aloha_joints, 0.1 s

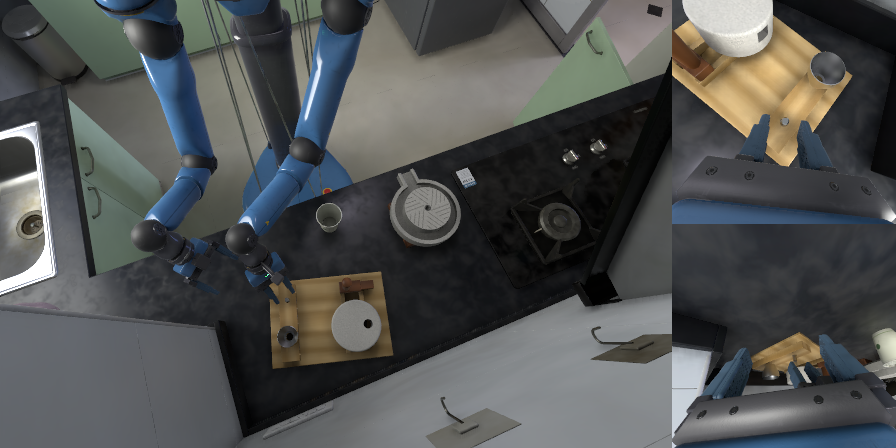R joints 13 17 109 35 -109 -53, 559 -207 100, 32 48 -82, -83 56 0, 94. L joints -36 35 75 -30 -92 -123, 636 -54 74, 51 25 -82, 44 -90 0, 40. Torso joints 598. Base. Camera 786 73 1036, -32 5 -95, 17 99 0
[-0.635, 0.609, 1.307, -0.530, -1.601, -2.153, 0.42, 0.234, 0.297, 1.906, 0.604, -1.901, -0.924, 1.00, 0.598, 0.000, 0.000, 0.000]

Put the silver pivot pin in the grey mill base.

[-0.619, 0.617, 1.246, -0.525, -1.547, -2.139, 0.42, 0.234, 0.297, 1.906, 0.604, -1.900, -0.924, 1.00, 0.598, 0.000, 0.000, 0.000]
